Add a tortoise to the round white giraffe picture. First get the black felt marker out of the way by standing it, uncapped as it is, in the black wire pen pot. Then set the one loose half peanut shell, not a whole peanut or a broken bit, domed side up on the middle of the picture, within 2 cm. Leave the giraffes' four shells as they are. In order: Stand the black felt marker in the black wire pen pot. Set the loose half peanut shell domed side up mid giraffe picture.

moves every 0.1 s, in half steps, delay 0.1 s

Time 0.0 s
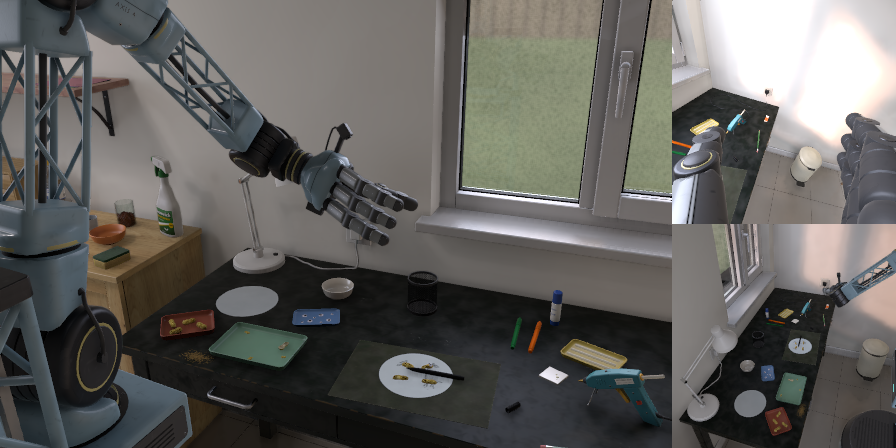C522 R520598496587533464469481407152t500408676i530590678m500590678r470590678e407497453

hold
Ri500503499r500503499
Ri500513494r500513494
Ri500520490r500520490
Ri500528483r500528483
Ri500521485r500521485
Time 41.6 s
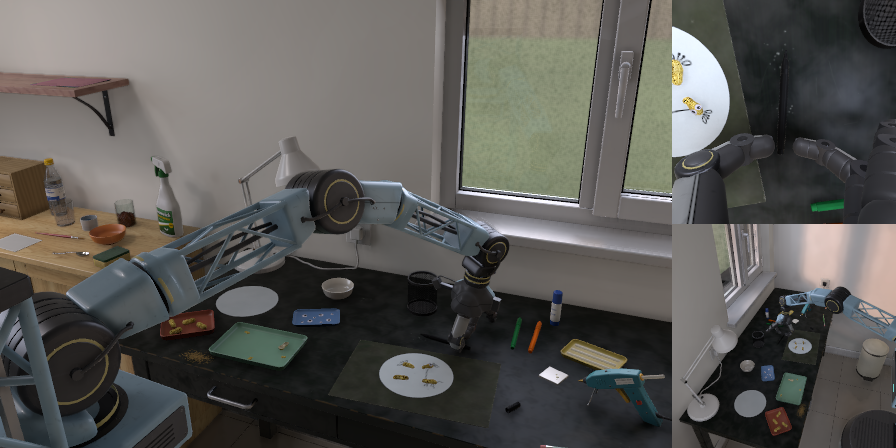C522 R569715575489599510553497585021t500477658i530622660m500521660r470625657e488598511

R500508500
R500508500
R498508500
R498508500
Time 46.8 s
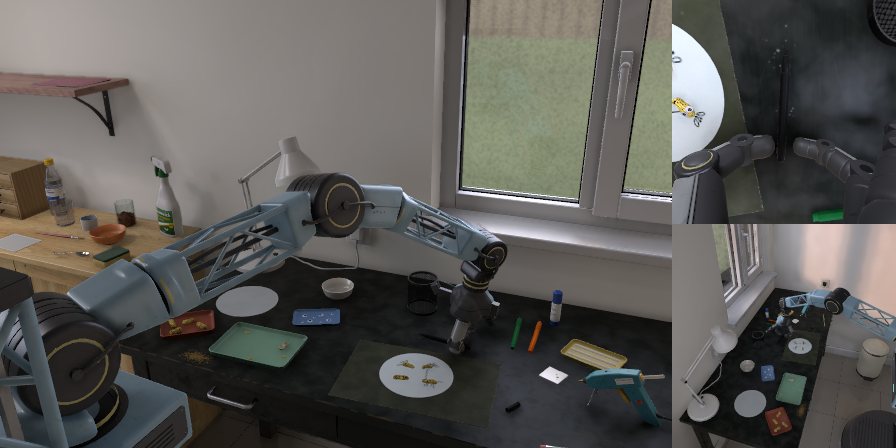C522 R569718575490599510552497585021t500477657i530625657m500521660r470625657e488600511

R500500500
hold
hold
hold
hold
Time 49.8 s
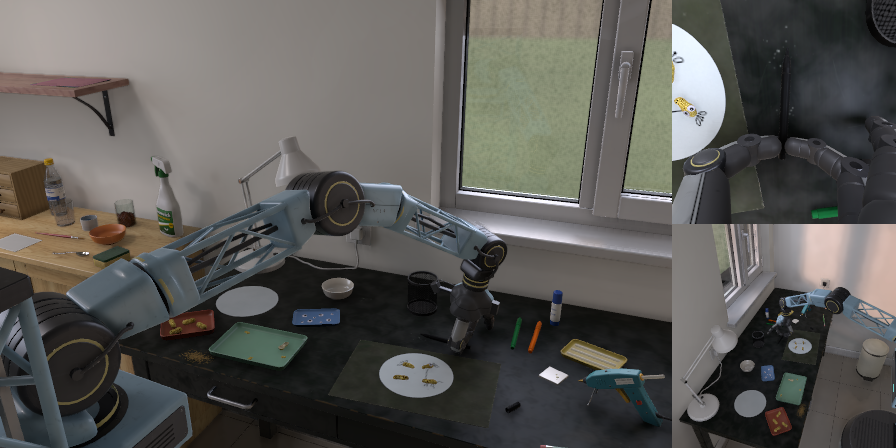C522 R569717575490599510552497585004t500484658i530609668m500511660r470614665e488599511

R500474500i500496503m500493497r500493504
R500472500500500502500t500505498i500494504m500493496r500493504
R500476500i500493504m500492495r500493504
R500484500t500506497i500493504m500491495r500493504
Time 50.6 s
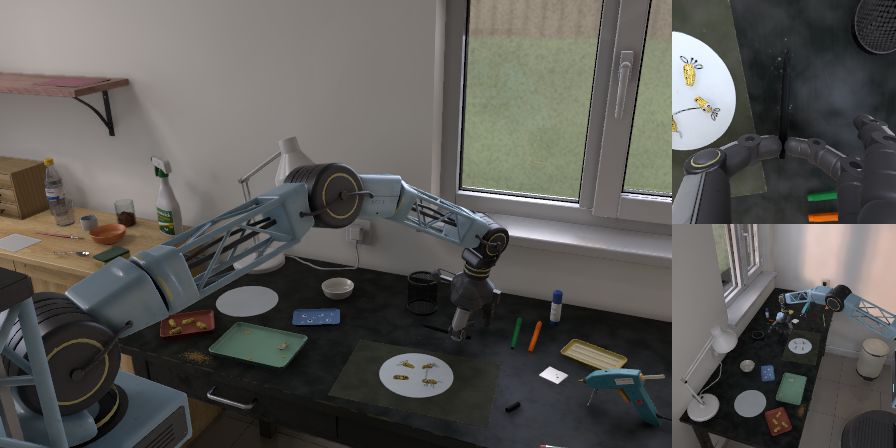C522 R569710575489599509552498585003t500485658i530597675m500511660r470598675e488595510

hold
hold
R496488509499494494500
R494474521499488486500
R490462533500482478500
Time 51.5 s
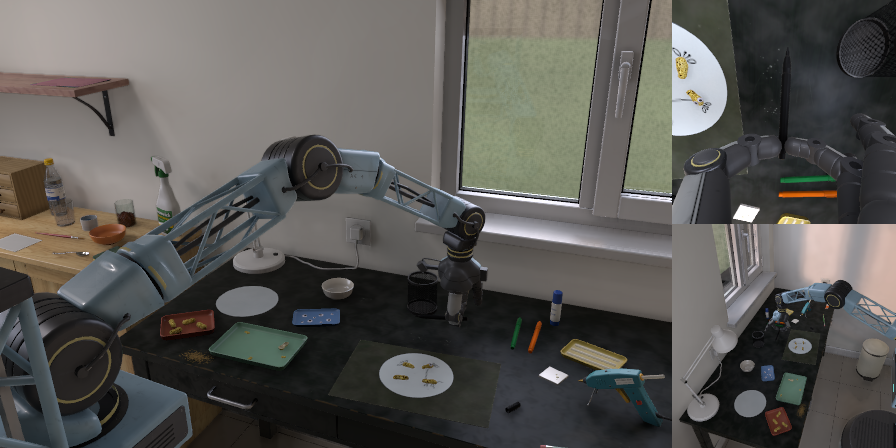C522 R568701583507599509536489593003t500485658i530595676m500511660r470595676e477583516

R489456539499476471500
R488454541499478471500
R491454539500478469500
R491456539500476469500
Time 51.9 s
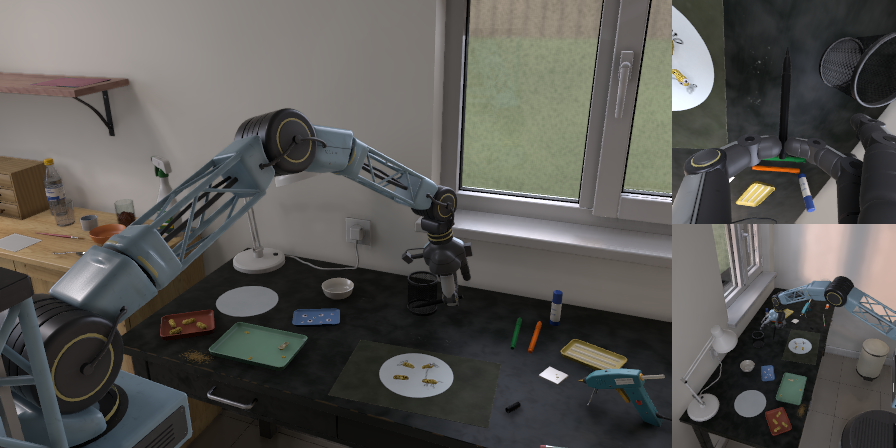C522 R566691592526596511516484597003t500485658i530595676m500511660r470595676e466572521

R491456539499476471500
R491458537499478471500
R489456537499478471500
R489456539499476471500
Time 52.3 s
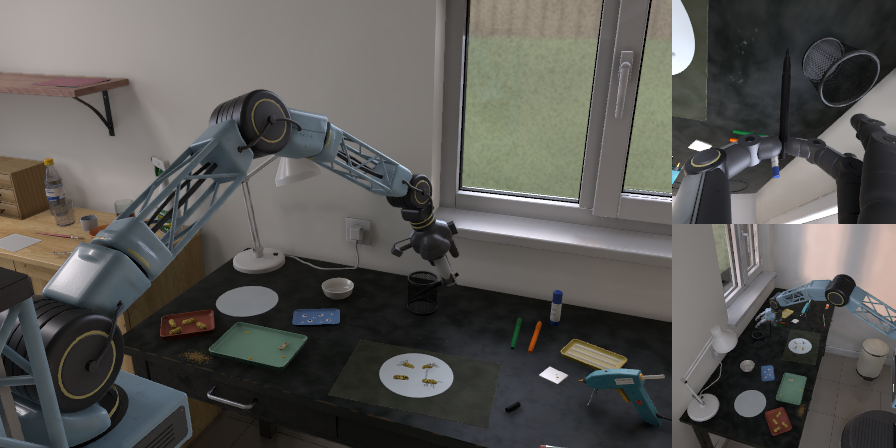C522 R564681600543588517495483598003t500485658i530595676m500511660r470595676e455565524

R491456539499476471500
R493458537499478471500
R491458539501478472500
R491458537501476472500
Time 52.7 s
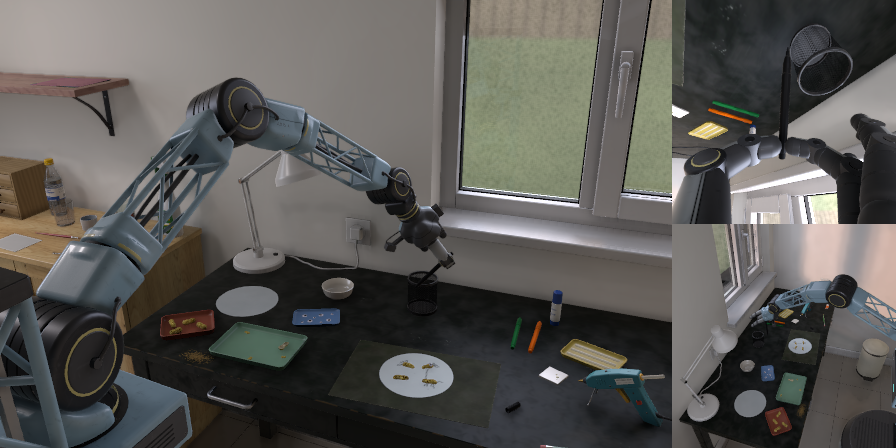C522 R563671608557578525475487596003t500485658i530595676m500511660r470595676e445561527

R493458535501476472500
R493466539501478472500
R492474543503478472500
R491494547507478475500
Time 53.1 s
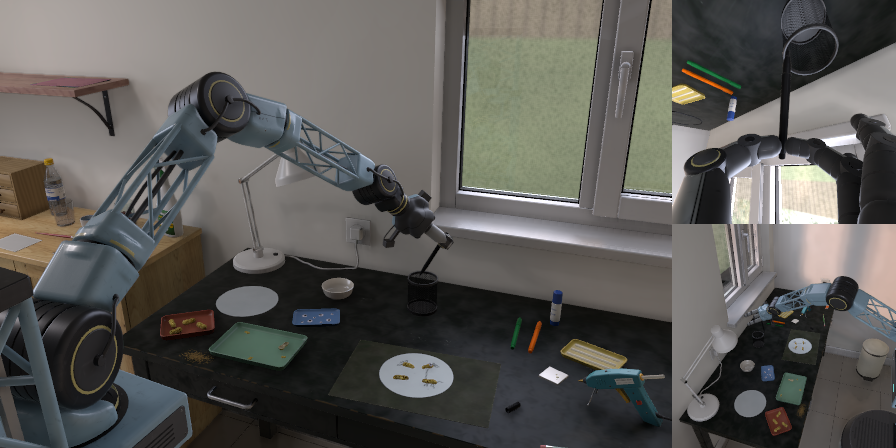C522 R561662617566565537457493590003t500485658i530595676m500511660r470595676e436560530

R493510546510478478500
R493518537511482484500
R495514528508488487500
R498506512
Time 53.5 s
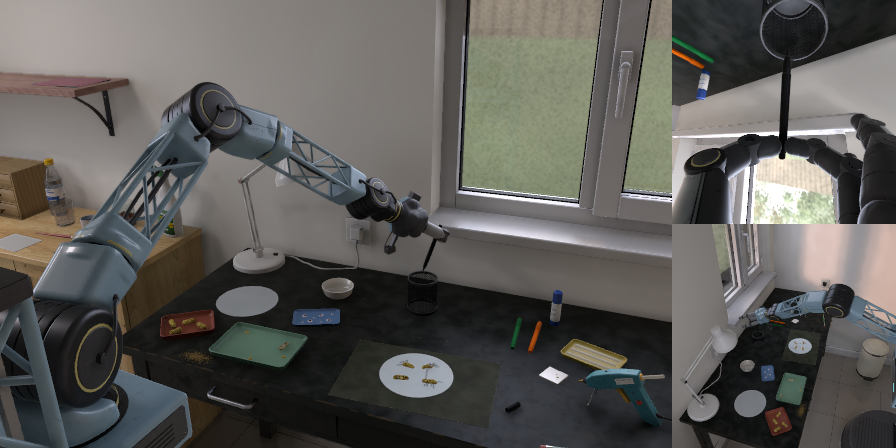C522 R560662627569552551443496582003t500485658i530595676m500511660r470595676e432566535

hold
R500500500
hold
R500502500500498500500
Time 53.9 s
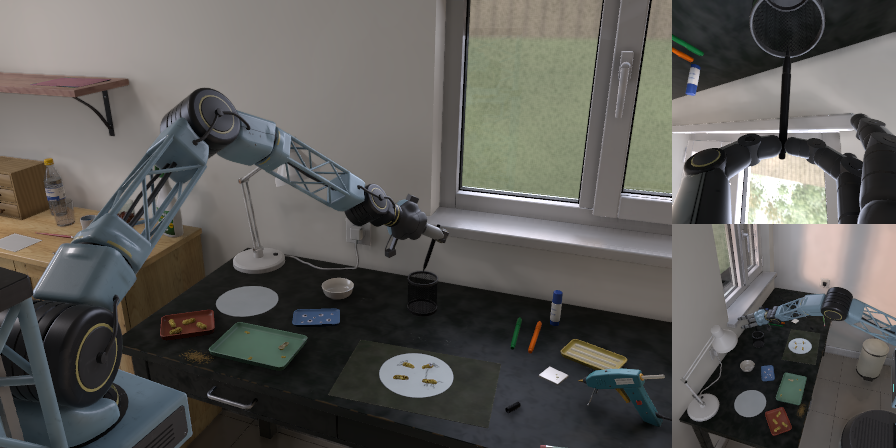C522 R559663629569549553441497580003t500485658i530595676m500511660r470595676e431568536

hold
hold
R498516500
R496534497
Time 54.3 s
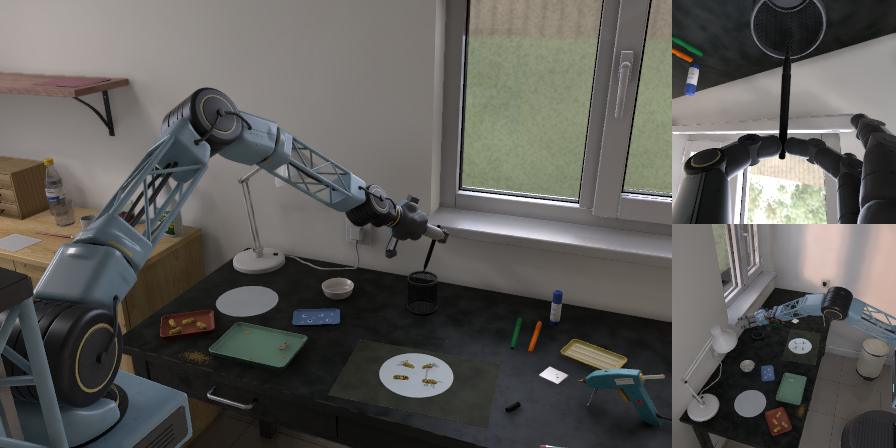C522 R559663629569549554440497580003t500485658i530595676m500511660r470595676e431568536

R497550495
R495558495e499536516
R495562493e499540516
R497562493e497542516
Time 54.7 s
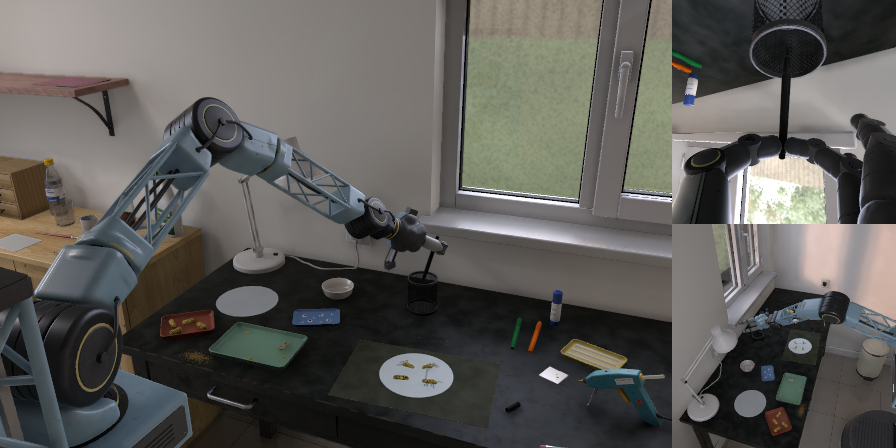C522 R558673628569549554440497580003t500485658i530595676m500511660r470595676e431574539

R497556495e497542516
R497550495e497538514
R497542495e498530510
R498532498e502526509
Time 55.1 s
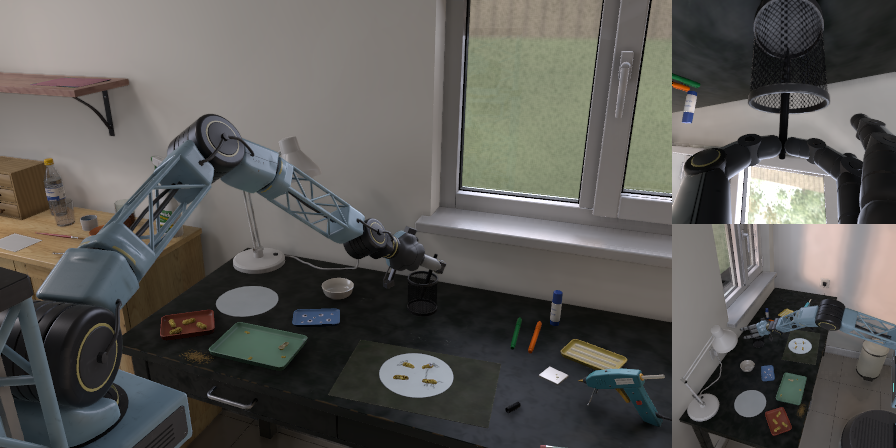C522 R558686627569549554440497580003t500485658i530595676m500511660r470595676e431584543

R500524498e501520506
R500520498e501516504
R500512500e500510502
Re502504500
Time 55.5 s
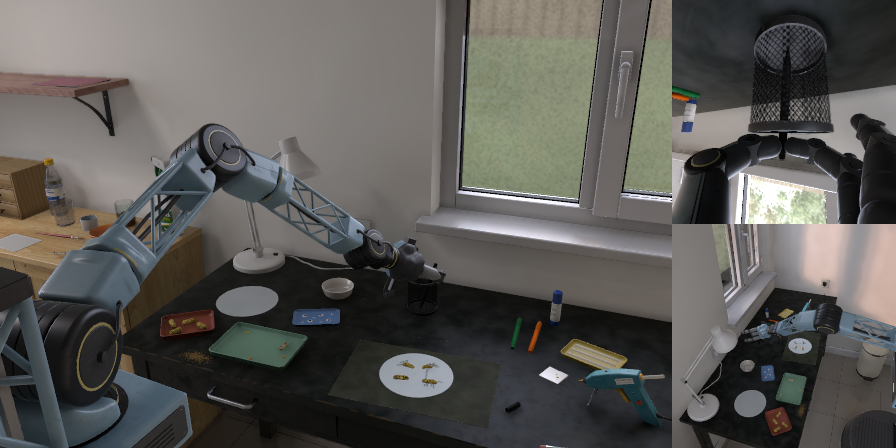C522 R557691627569549554440497580003t500485658i530595676m500511660r470595676e431588544

hold
Rt500505497i500499501m500494497
Rt500503498i500500501m500496498
Rt500501499i500499500m500499499
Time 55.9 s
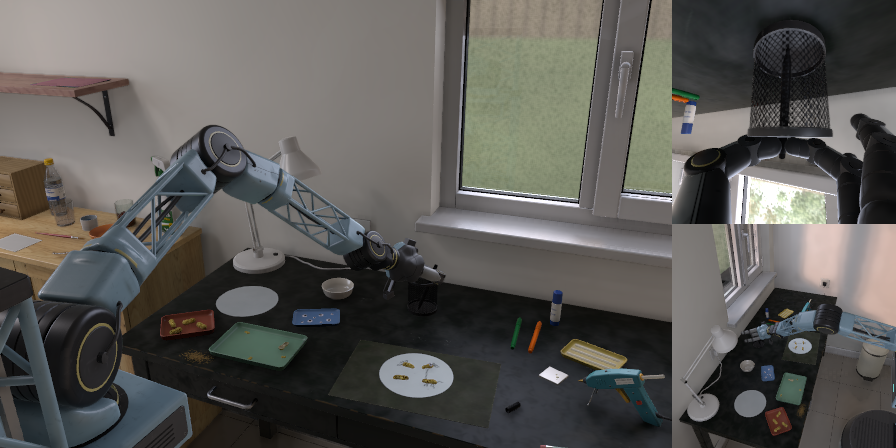C522 R557692627569549554440497580003t500485658i530595676m500511660r470595676e431587543

R502502500t500499500i500500499m500501500
R504500503i500500499
R504500503t500498500m500501500
Rm500502500
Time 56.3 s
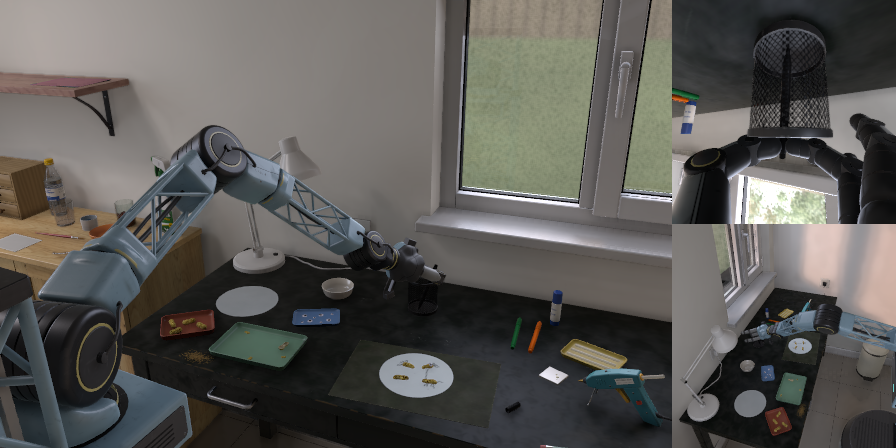C522 R558692627569549554440497580004t500484658i530595676m500512660r470595676e431588543

R500494500t500496501m500504500
R493478495500500502500t500491501i500510496m500507500r500510495
R482458486t500489500i500515492m500510500r500517490
R468434478497498504500t500489500i500520488m500511500r500517490
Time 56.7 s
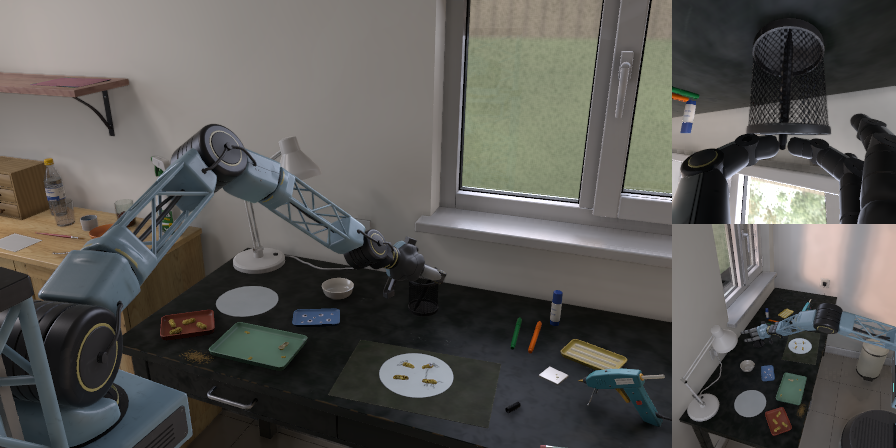C522 R557689627568549554440497580015t500479658i530600674m500517660r470601674e430582542

R455426471495496507500t500489501i500518488m500512500r500515490
R435440465491492515500t500489501i500514490m500512500r500513490
R418466460486490520500t500489505i500509493m500512504r500509492
R408488460481488523500t500490509m500511509
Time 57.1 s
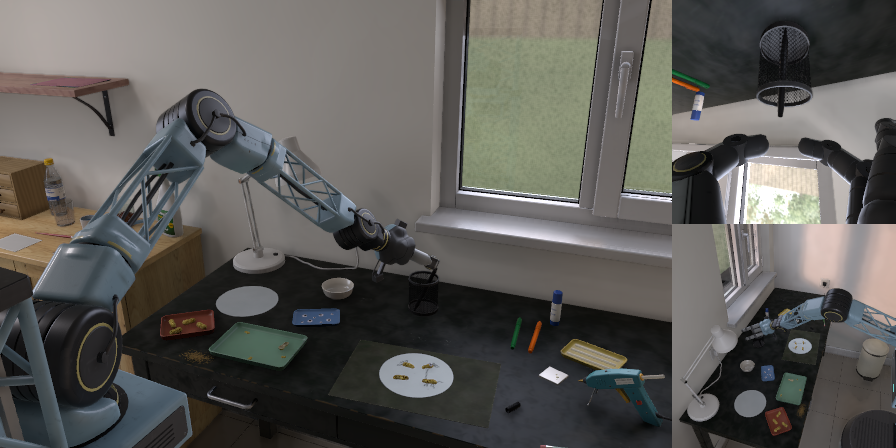C522 R546676620563556554437496578042t500466659i530621660m500531660r470620662e429559532

R400502461479486525500t500494507r500505496
R400506461479484525500i500501499r500503497
R400506459479484527500t500499501
R400506459479486527500t500498500r500505496
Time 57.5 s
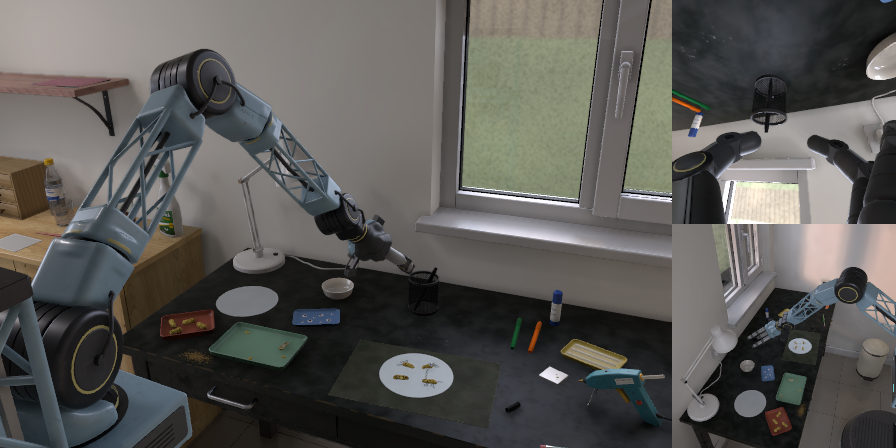C522 R525677611547572550430496572059t500458667i530624658m500541669r470619662e436542518

R400506461479484527500t500500499r500503497
R398508460479484527500
R402508459479484527500t500500499r500505496
R402508461479486527500r500503497
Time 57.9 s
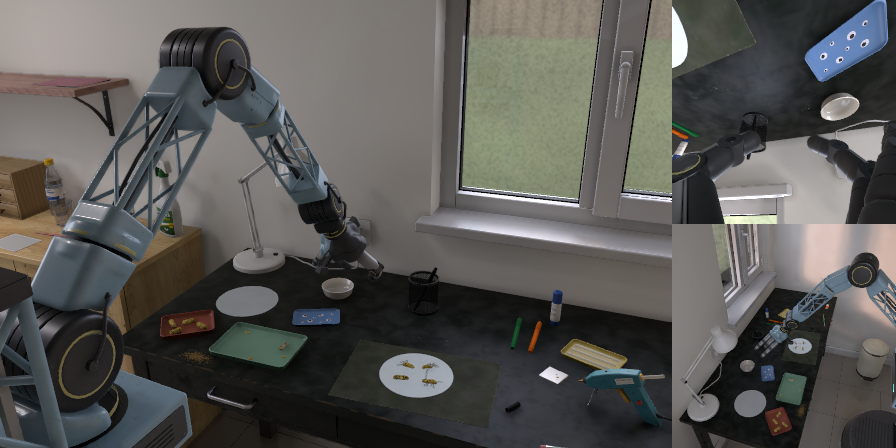C522 R503680602529586542424494565059t500458667i530624657m500541669r470617663e446534504

R402508461479486527500
R400510459479484527500r500505496
R402510459479484527500r500507493
R411518463479486523500
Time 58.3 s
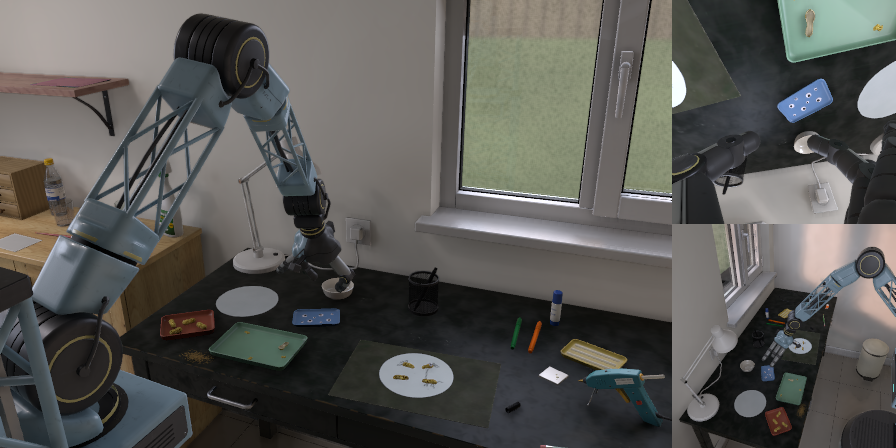C522 R481682593509595530419489558060t500457666i530624657m500541669r470618662e454532496

R420526469482488521500r500505496
R435536476484490517500r500503497
R451540481487492514500
R460548484490494510500r500505496
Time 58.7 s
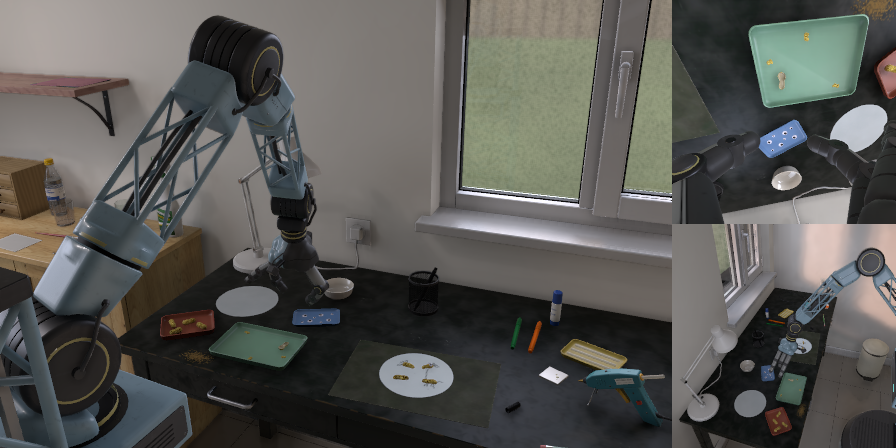C522 R467687587496598520416486553060t500457666i530624657m500541669r470620661e458534496

R466550485492496509500r500505496
R468554486492494509500
R470552488493494507500r500503497
R472548489493496507500
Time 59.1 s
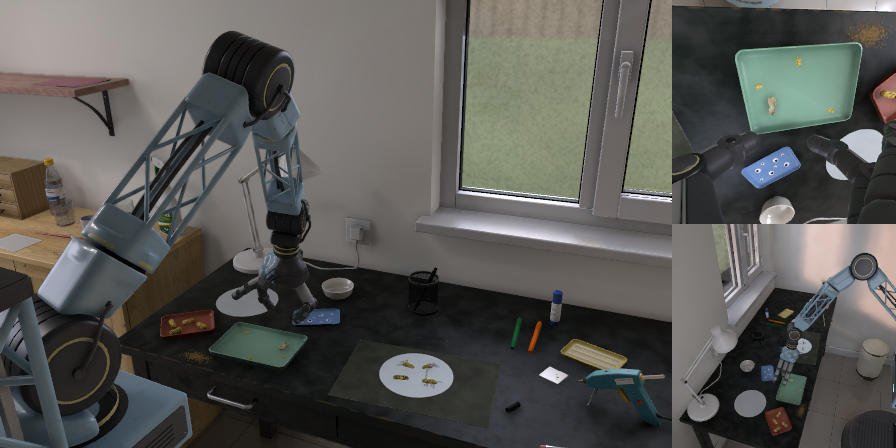C522 R458700583488598512415483549060t500457666i530624657m500541669r470623658e462543502

R476538489493496505500
R485524493
hold
hold
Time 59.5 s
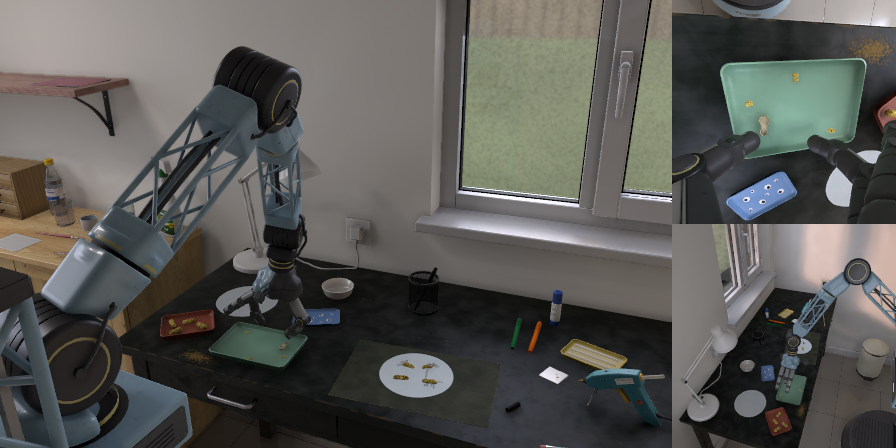C522 R453707582485599508414483548060t500457666i530624657m500541669r470624657e463547505

hold
hold
hold
R500500500
R500506498500498502500
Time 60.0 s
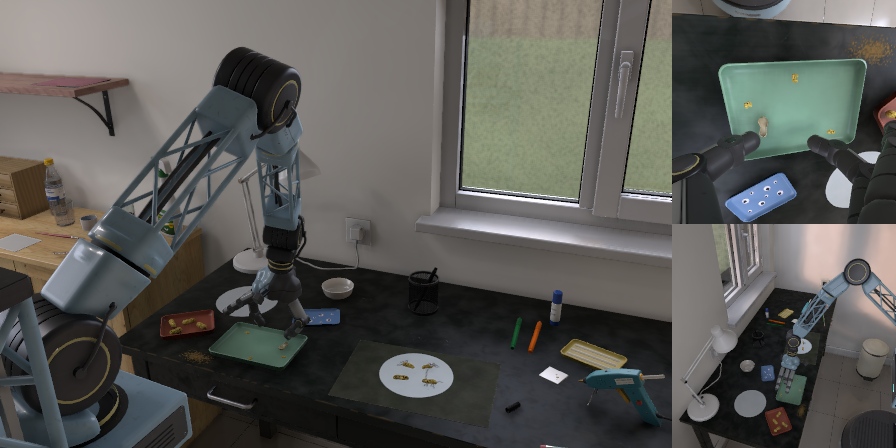C522 R453706582485599509414483548060t500457666i530624657m500541669r470624657e463547505

R501510496
R501510496500496500500
R498508498
R498510498
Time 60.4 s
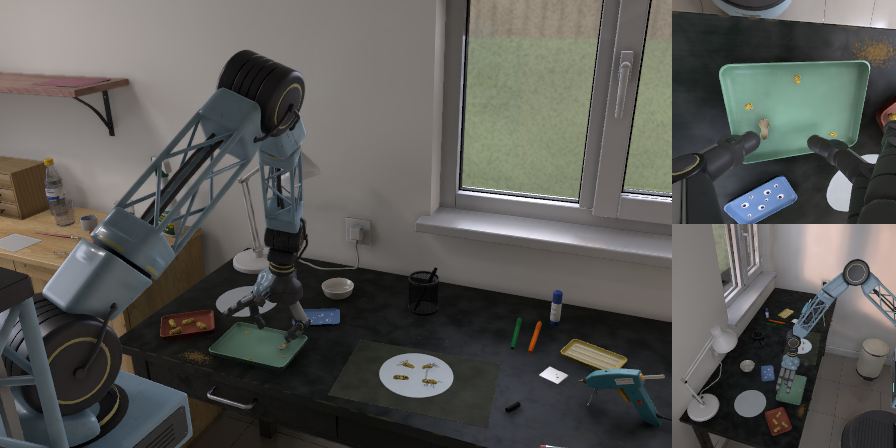C522 R454708581484598508413482547060t500457666i530624657m500541669r470624657e464548505

R499512496500498500500
R498510498
R500508500
R500508500
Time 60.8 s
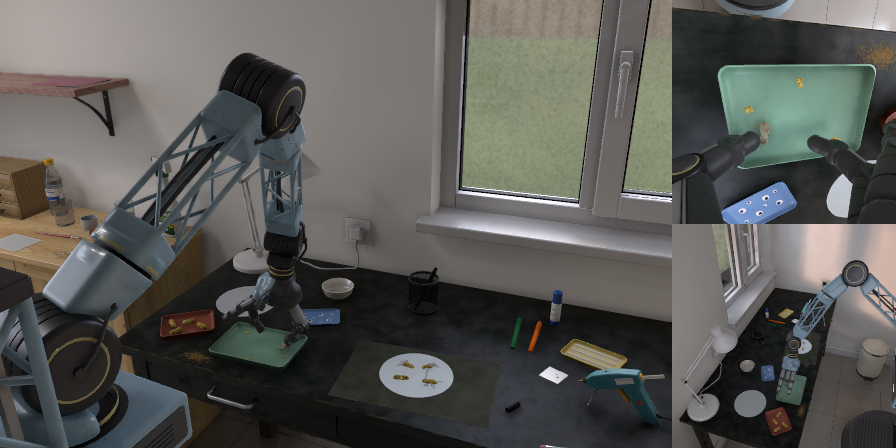C522 R453710581485598508413483545060t500457666i530624657m500541669r470624657e465549506

R500508500
R500506500
R500506500
R500506500
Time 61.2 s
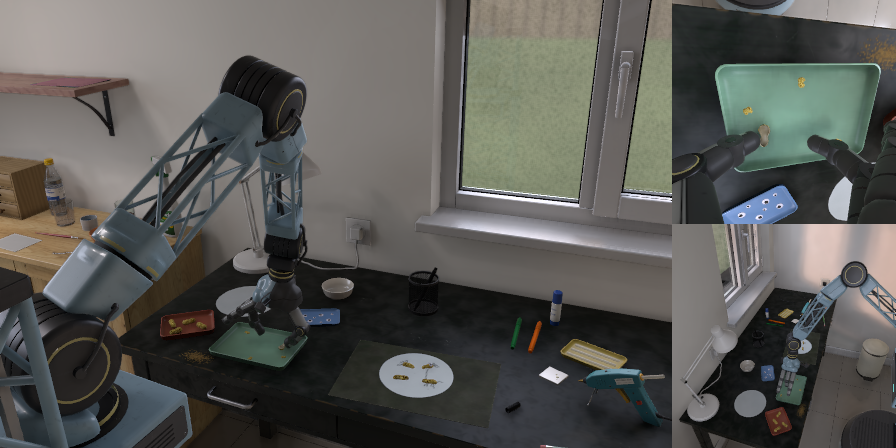C522 R453712581485598508413483545060t500457666i530624657m500541669r470624657e465551507

R500506500
R500506500
R500508500
R500500500t500500501
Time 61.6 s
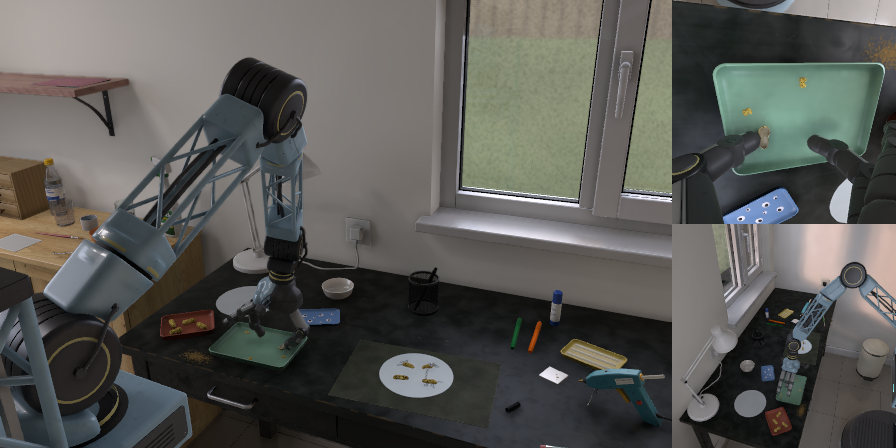C522 R453713581485598508413483546060t500458666i530624657m500541669r470624657e465552508

Rt500499501
hold
hold
hold
hold
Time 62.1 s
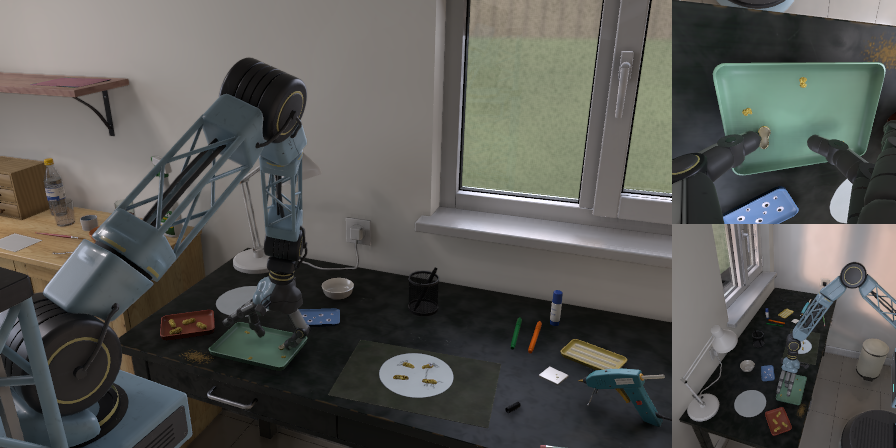C522 R453713581485599508413483545060t500457667i530624657m500541669r470624657e465551508

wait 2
Rt500499501
R496498501
R478490510
R457482520
R437478531
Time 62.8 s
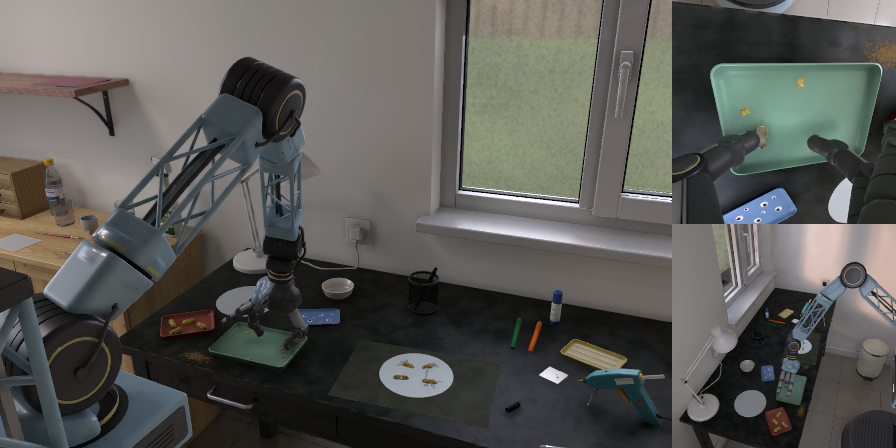C522 R451713581485598508413483546061t500457667i530624657m500541669r470624657e464551508

R428478535t500501500
R444480528
R468482516t500501499
R498488502498500498500
